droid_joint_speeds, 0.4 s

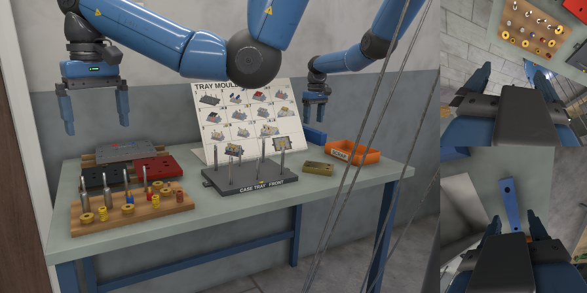R joints 23 25 58 0 -82 -8, 536 -406 91, 0 0 -100, -25 -97 0, 58. L joints 40 14 101 0 -115 -40, 405 493 243, 0 0 -100, 0 -100 0, 94. Torso joints 845. Base. Camera -205 655 384, 75 -58 -31, -61 -79 -1

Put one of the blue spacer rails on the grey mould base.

[-0.02, 0.17, -0.70, 0.00, 0.52, 0.02, 0.81, 0.00, 0.00, 0.00, 0.00, 0.00, 0.00, 0.00, 0.000, 0.000, 0.000, 0.000]
